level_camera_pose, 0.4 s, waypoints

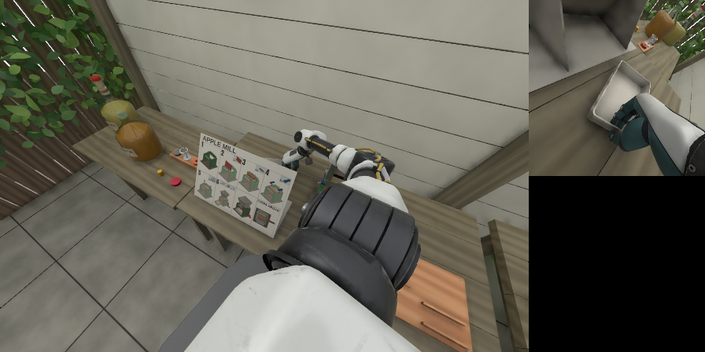R 139 707 586, 14 99 -3, -97 14 20, 7, tips 15 35 124, 21 57 125, 4 57 125, -13 53 122, -27 55 110. Base. Head -50 51. Camera 1495, 0 79 62, 100 -1 0
R535677397514599497403514520007t500500500i500500500m500500500r500500500l500500500 B500500500 E500500

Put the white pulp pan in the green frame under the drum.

R535677397514599497403514520000t501509497i500492498m500494499r500500499l500497500
